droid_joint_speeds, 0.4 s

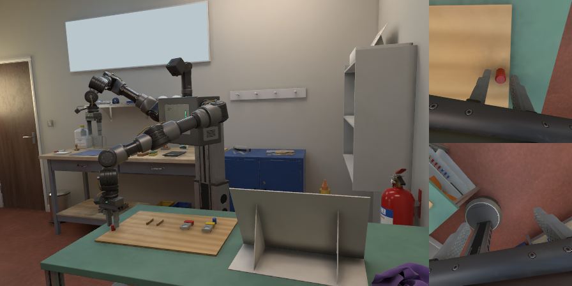R joints 141 46 -130 115 -76 30 150, 454 -365 390, 0 0 -100, 0 -100 0, 110. L joints 77 -3 -115 22 -68 17 -46, 659 166 38, 0 0 -100, 21 -98 0, 34. Torso joints 865. Base. Camera 1289 1417 557, -71 -69 -14, -69 72 -4

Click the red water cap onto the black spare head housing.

[0.00, 0.00, 0.00, 0.00, 0.00, 0.00, 0.00, 0.00, -0.04, -0.07, -0.18, -0.12, 0.08, 0.17, 0.03, 0.69, 0.000, 0.000, 0.000, 0.000]
